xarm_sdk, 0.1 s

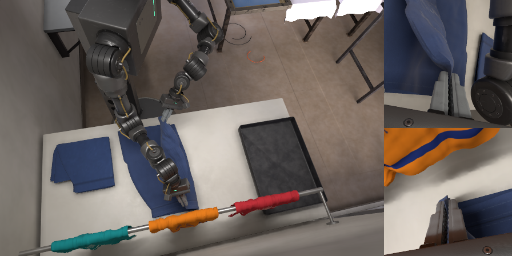R 465 -593 915, 51 -43 -74, -84 -42 -34, 4. L 270 -253 999, -22 -63 -74, -75 -37 54, 3. Base. Camera 459 -744 2089, -4 40 -91, 97 25 7
right.set_servo_cartesian([465.4, -592.6, 914.9, -155.6, -35.4, -78.4])
right.set_gripper_position(35)
left.set_servo_cartesian([270.4, -252.9, 998.9, 143.7, -23.2, -47.8])
left.set_gripper_position(24)
base.move(0.0, 0.0, 0.0)

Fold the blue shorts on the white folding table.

right.set_servo_cartesian([465.8, -592.2, 915.4, -155.5, -35.4, -78.5])
right.set_gripper_position(14)
left.set_servo_cartesian([270.8, -251.8, 999.5, 143.6, -23.2, -47.7])
left.set_gripper_position(21)
